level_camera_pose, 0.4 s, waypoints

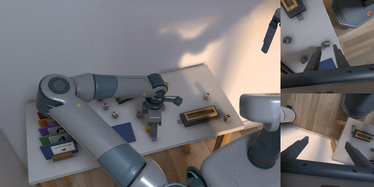R 533 772 919, 0 100 0, -90 0 -43, 128. L 39 1012 685, 0 100 0, 0 0 -100, 41. Base. Camera 1083, -1 76 66, 100 1 0
R633693480500600500410500457128 L510753421500600500500500400041 B500500500

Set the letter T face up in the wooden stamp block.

L510763421500600500500500400041
